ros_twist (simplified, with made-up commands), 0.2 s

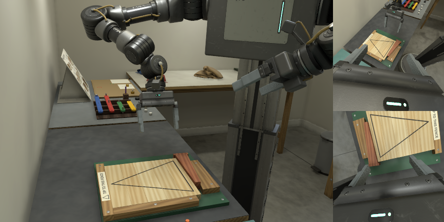R 381 -225 1004, 30 30 -90, 70 -71 -1, 110. L 480 80 1205, -18 -80 -58, -90 37 -22, 110. Base. Camera 1166 205 1361, -84 -43 -32, -47 88 4

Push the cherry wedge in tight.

right_twist: {linear: {x: 0.038, y: -0.017, z: 0.037}, angular: {x: -0.03, y: -0.03, z: 0.03}}
right_gripper: {position: 0.110}
left_twist: {linear: {x: 0.000, y: 0.000, z: 0.000}, angular: {x: 0.00, y: 0.00, z: 0.00}}
left_gripper: {position: 0.110}
cmd_vel: {linear: {x: 0.000, y: 0.000}, angular: {z: 0.00}}
